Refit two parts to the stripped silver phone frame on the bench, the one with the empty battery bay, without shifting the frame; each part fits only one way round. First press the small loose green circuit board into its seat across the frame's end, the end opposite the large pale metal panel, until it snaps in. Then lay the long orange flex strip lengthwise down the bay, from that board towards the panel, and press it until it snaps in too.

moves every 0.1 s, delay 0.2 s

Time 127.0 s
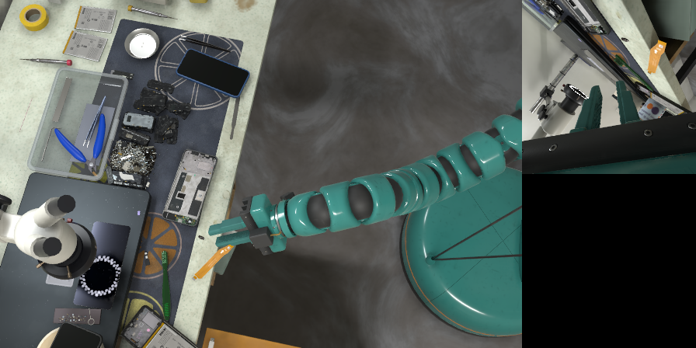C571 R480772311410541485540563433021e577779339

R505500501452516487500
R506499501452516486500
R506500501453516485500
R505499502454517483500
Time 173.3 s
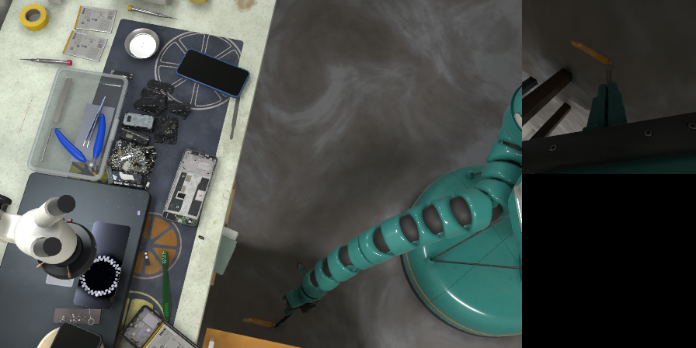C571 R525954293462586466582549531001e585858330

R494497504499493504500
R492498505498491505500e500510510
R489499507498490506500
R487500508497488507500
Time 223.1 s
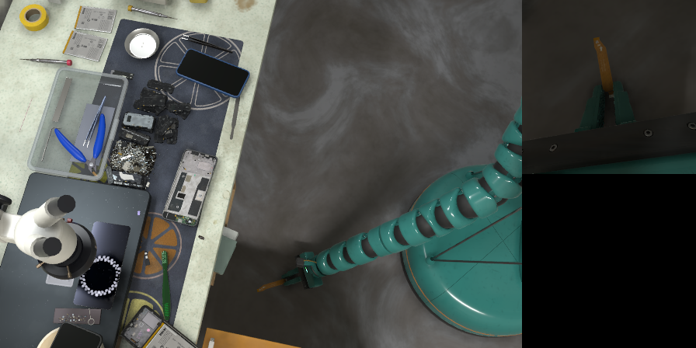C571 R524977321431570480473500596014e606891343

R500501500
R499501499500500500497
R500501500
hold
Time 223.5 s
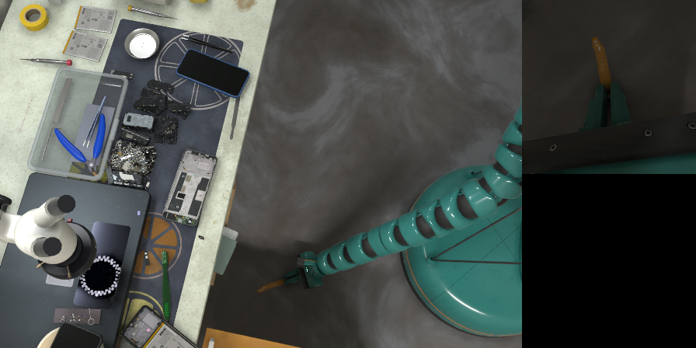C571 R524977321431569480473500596007e606892343

hold
hold
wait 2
R500498501
R500495501
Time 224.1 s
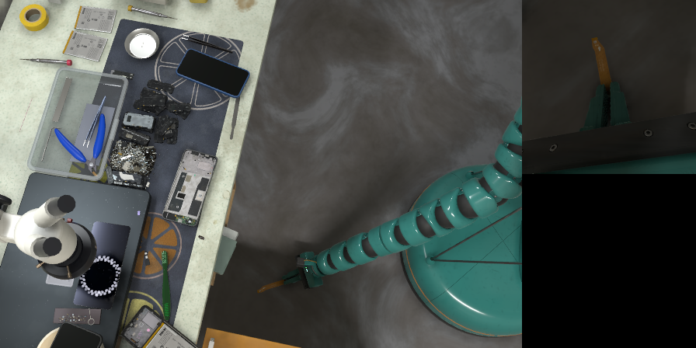C571 R524977321431569480473500596006e606892343

R498488500501501498500
R499484499501502494500
R500484500499505488500
R500485500498508484500
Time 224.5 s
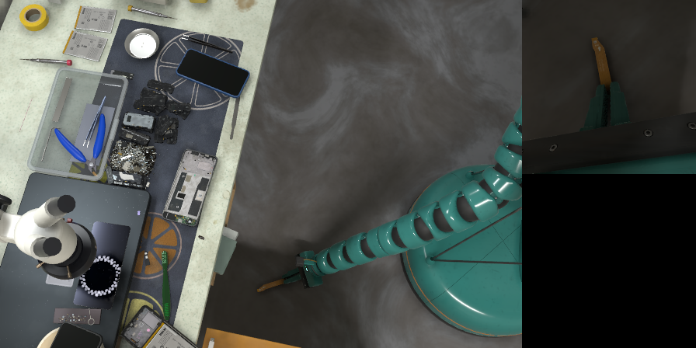C571 R524973322433572482474500597006e601883338

R498484501498509484500
R498489500498506489507
hold
R500499500
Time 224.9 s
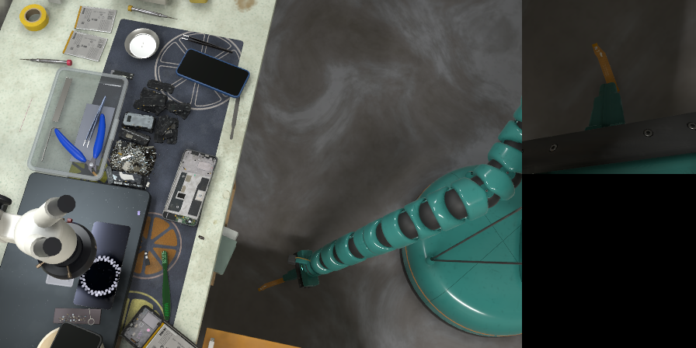C571 R524968322446583486485507599000e587867337

R500499500500500500500
hold
R501501500500499502510
R501506501501495506500
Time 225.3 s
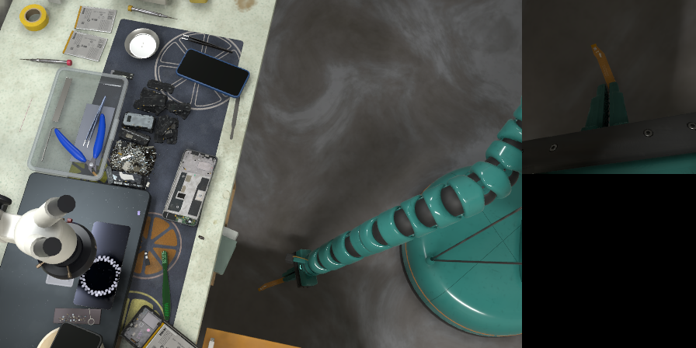C571 R524968322447583486486508599004e587866337

R501511502502491511500
R502513503502490514500
R502512503502491513500
R500510503501494508500
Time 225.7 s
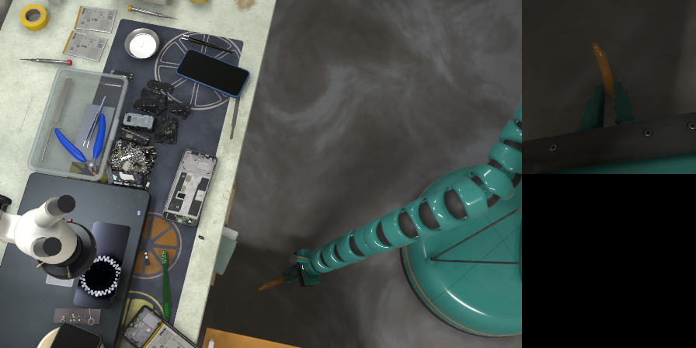C571 R525972323438577481475503597014e594876338

R500508500
R501504499
R501501499500500501500
hold
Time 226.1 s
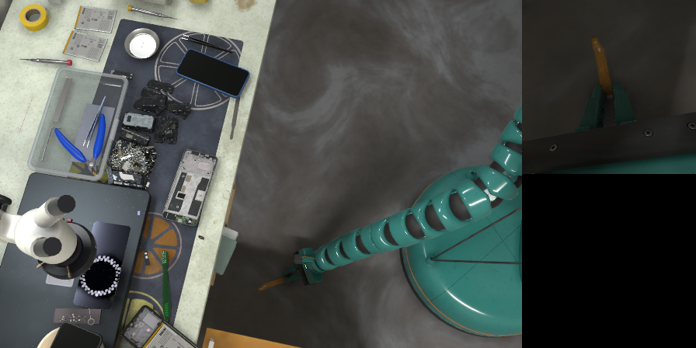C571 R525976323434572479469500595014e598883341

hold
hold
R500500500
R500502500
R500503500
